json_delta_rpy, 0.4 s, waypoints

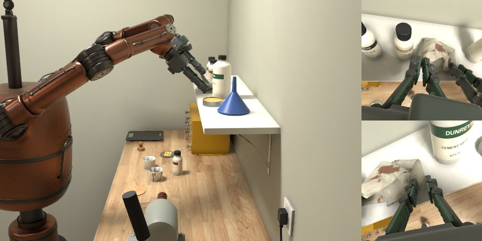R 772 41 445, 71 -6 -71, -14 -99 -5, 21. L 767 169 499, 69 -15 -71, -21 -98 0, 7. Camera 649 -1678 811, 1 96 -28, 100 -2 -1

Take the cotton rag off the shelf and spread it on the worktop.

{"right": {"position": {"x": 0.9, "y": 2.8, "z": -2.6}, "rotation": {"roll": -2.1, "pitch": 0.2, "yaw": 0.0}, "grip": 0.08}, "left": {"position": {"x": 0.0, "y": 0.1, "z": 0.1}}}
